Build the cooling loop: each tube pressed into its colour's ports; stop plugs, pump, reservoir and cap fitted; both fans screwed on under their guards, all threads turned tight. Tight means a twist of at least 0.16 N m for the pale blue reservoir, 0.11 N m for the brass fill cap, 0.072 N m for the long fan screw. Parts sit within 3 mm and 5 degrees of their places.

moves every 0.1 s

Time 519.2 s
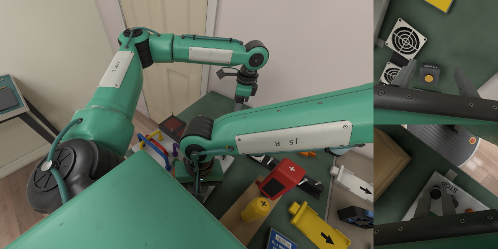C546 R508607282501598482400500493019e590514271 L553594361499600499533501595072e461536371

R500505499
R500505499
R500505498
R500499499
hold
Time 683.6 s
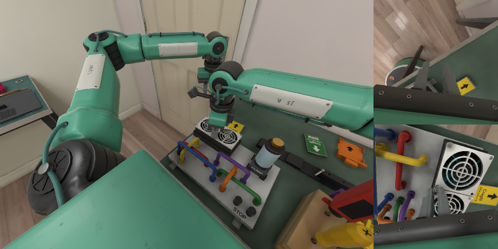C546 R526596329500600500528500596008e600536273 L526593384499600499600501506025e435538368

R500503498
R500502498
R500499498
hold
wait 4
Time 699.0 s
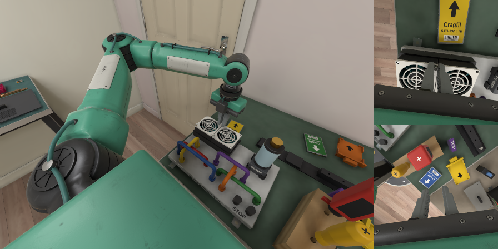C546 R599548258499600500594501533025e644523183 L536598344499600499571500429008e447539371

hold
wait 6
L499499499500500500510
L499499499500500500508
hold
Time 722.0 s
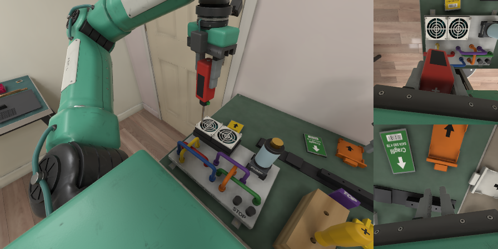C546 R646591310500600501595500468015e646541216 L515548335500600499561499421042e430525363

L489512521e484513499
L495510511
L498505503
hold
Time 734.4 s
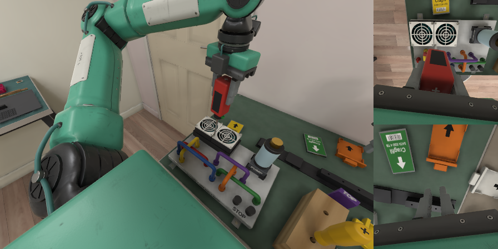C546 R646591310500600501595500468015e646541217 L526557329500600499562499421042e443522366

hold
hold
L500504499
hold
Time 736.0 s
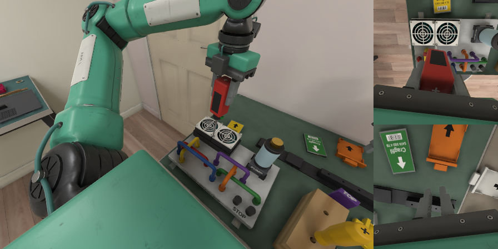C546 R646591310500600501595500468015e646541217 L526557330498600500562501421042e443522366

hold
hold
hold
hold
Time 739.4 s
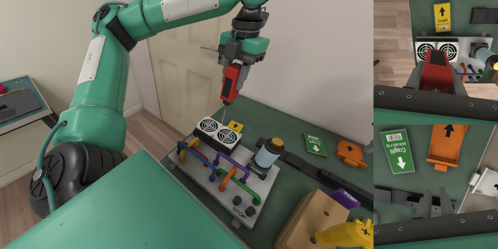C546 R646591310500600501595500468015e646541216 L536555344499600499562500421042e449523367

L500503499
L499503499
L499503499
L499503499
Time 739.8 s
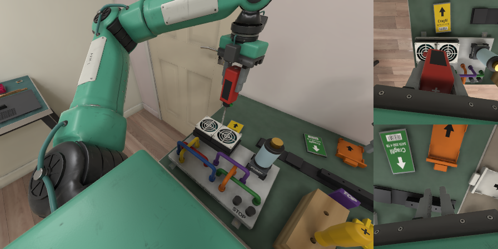C546 R646591310500600501595500468015e646541216 L536557344499600499562500421042e448524367

L499502499e500499500
L499502498
hold
L500503499
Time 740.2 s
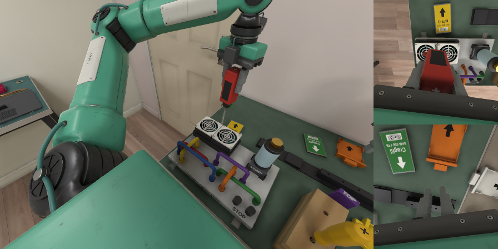C546 R646591310500600501595500468015e646541217 L536557344500600500562500421042e448523367

hold
hold
hold
hold
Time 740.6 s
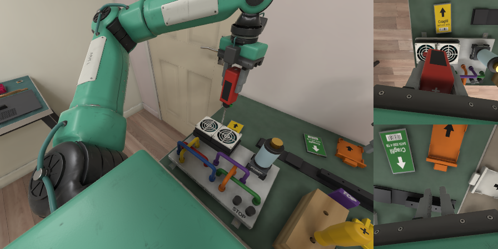C546 R646591310500600501595500468015e646541217 L536558345499600500562500421042e448523367

L499503498
hold
hold
hold
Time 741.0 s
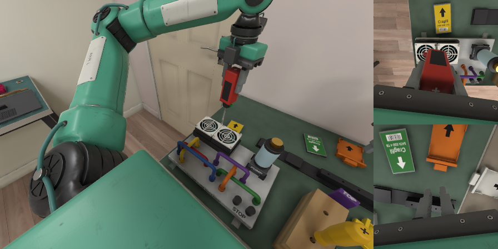C546 R646591310500600501595500468015e646541217 L536558344500600500562500421042e448523367

hold
hold
hold
hold
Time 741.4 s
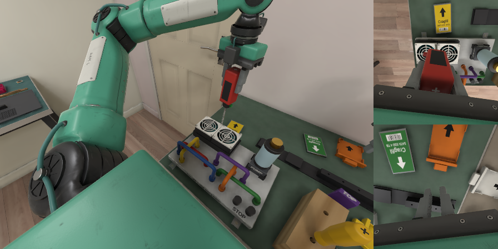C546 R646591310500600501595500468015e646541217 L536558344499600500562500421042e448523367

hold
L499503499
hold
hold
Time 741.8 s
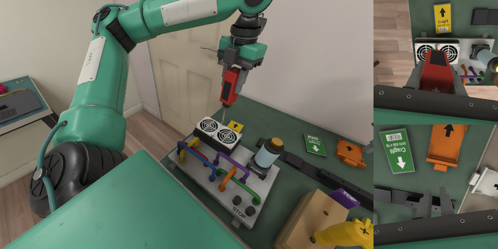C546 R646591310500600501595500468015e646541217 L536558345500600500562500421042e448524367

hold
L500503498
hold
hold
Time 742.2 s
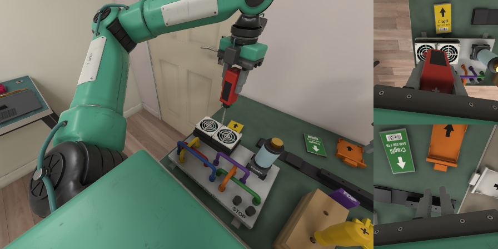C546 R646591310500600501595500468015e646541217 L536558344499600500562500421042e448524367

L499503499
hold
hold
hold
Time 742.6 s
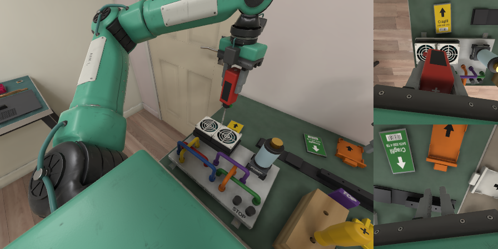C546 R646591310500600501595500468015e646541217 L536558345500600500562500421042e448524367

hold
L499503498
hold
hold
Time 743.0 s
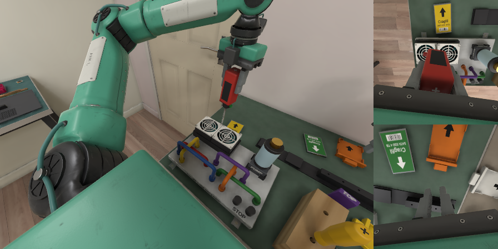C546 R646591310500600501595500468015e646541217 L536558344500600500562500421042e448524367

L500503499
hold
hold
hold
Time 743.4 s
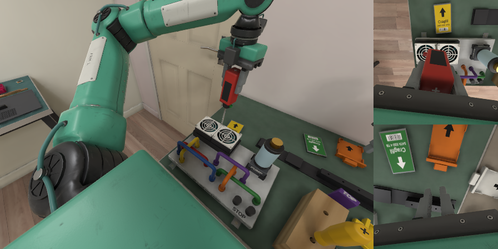C546 R646591310500600501595500468015e646541217 L536558344499600500562500421042e448524367

L499503499
hold
hold
hold
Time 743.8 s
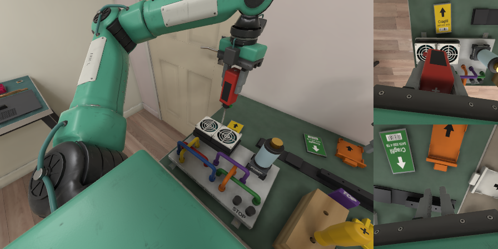C546 R646591310500600501595500468015e646541217 L536558345499600500562500421042e448524367

hold
hold
L499503498
hold
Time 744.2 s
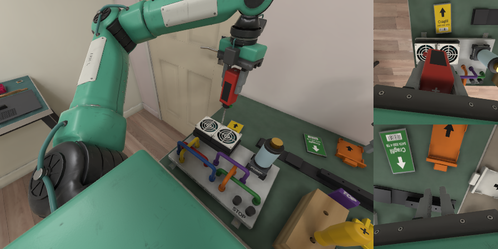C546 R646591310500600501595500468015e646541217 L536558345499600500562500421042e448524367

L499504499
hold
hold
hold
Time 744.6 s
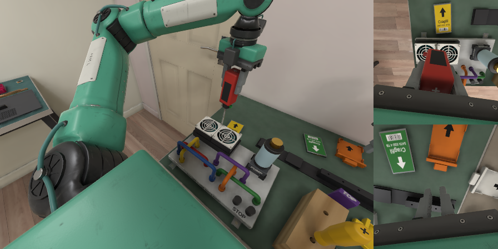C546 R646591310500600501595500468015e646541217 L536559345500600500562500421042e448524367

hold
hold
L500504498
hold
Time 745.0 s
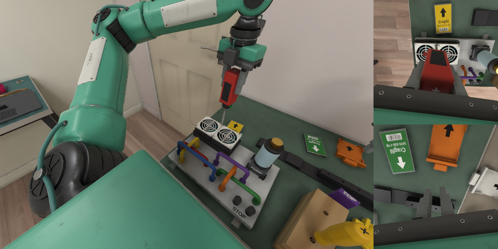C546 R646591310500600501595500468015e646541217 L536559345500600500563500422042e448524367

hold
hold
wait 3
L499499499
L500493498
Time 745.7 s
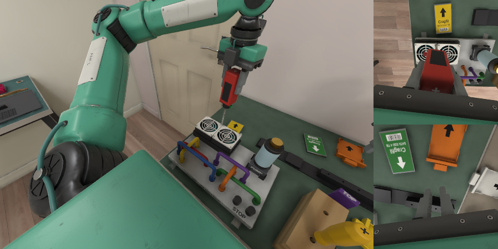C546 R646591310500600501595500468015e646541217 L536559344499600500563500422042e448524367

L506487492
L515481484
L526477473e530482494
L531484469e535483493
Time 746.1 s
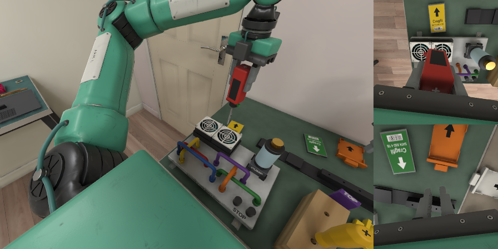C546 R646591310500600501595500468015e646540216 L542553339499600499562500421042e456519366

L527495474e534489494
L521501481e526495497
L510507489e515501499
L503508495e506504501
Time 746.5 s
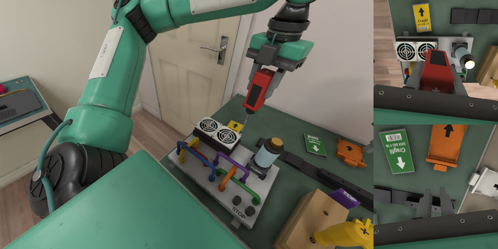C546 R646591310500600501595500468015e645541216 L551554331499600499562500421042e466516364

L499507499e502505502
L499504500e501502501
L499503499
L499503499
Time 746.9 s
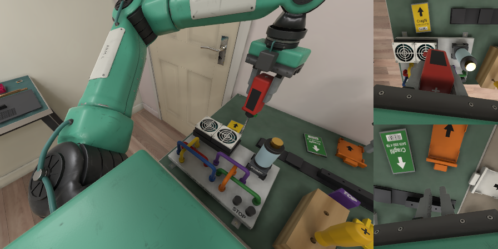C546 R646591310500600501595500468015e645540216 L551556330499600499562500421042e466517364

L499503499
L499503499
L499503499
L499504499
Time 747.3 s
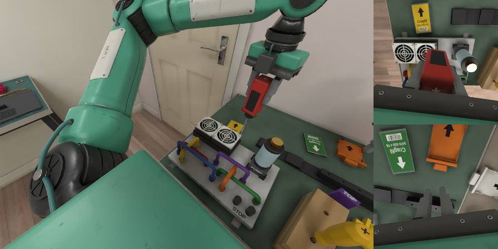C546 R646591310500600501595500468015e646541216 L551557331499600500562500421042e466517365

hold
L500504499
hold
hold
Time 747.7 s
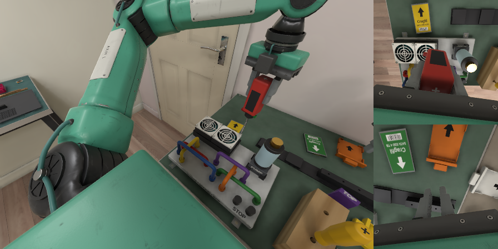C546 R646591310500600501595500468015e646541217 L551557331499600500562500421042e466517365

L499504499
hold
hold
hold
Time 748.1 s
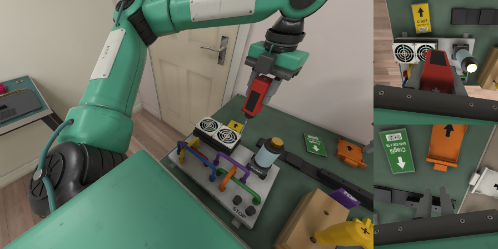C546 R646591310500600501595500468015e646541217 L551558331499600500562500421042e466518365

L500504499
hold
L499504499
L499504499
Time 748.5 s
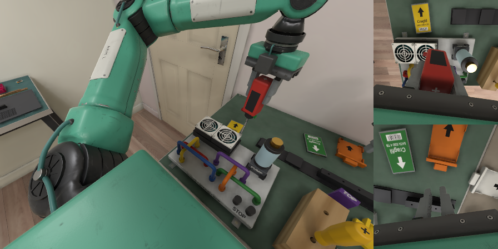C546 R646591310500600501595500468015e646541217 L551558331499600500562500421042e466518365

hold
hold
hold
hold
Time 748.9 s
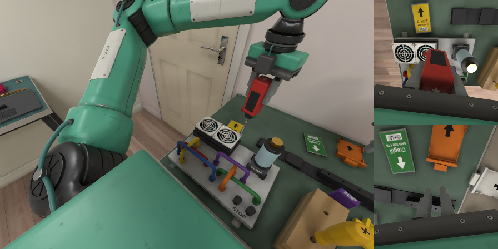C546 R646591310500600501595500468015e646541217 L551558331499600500562500421042e466518365

L499504499
hold
hold
hold
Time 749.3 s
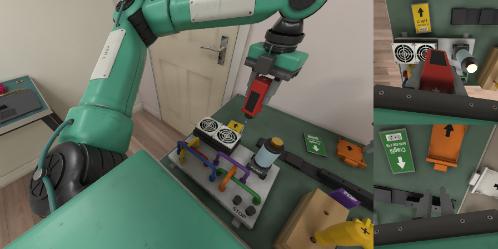C546 R646591310500600501595500468015e646541217 L551558331499600500562500421042e466518365

L500504499
hold
hold
L499504499
